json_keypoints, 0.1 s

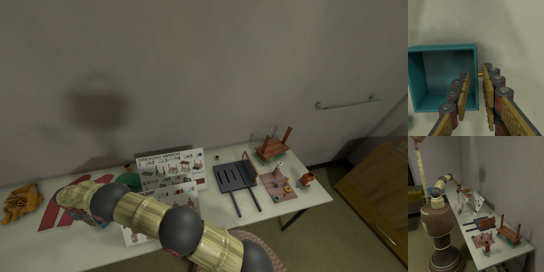R 655 483 61, -1 0 -100, -37 93 1, 19. Base. Head -33 43. Camera 50 154 1015, 61 -40 -68, -55 -84 1
{"arm": {"points": [656.3, 483.3, 181.3, 661.9, 465.4, 61.2, 647.4, 501.5, 61.4]}, "base": [0.0, 0.0, 0.000], "head": [-0.579, 0.749]}

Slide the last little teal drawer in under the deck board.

{"arm": {"points": [656.3, 483.2, 181.0, 658.3, 474.1, 61.0, 650.9, 492.6, 61.1]}}
